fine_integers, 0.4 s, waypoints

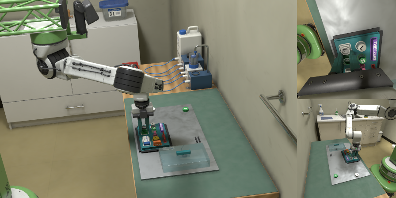R 674 51 843, 0 0 -100, 100 2 0, 22. Base. Camera 598 -1555 1861, 6 88 -47, 99 -10 -7
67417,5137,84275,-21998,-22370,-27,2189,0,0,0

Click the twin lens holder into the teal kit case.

67437,5127,84642,-22009,-22389,10,0,2,3,-2
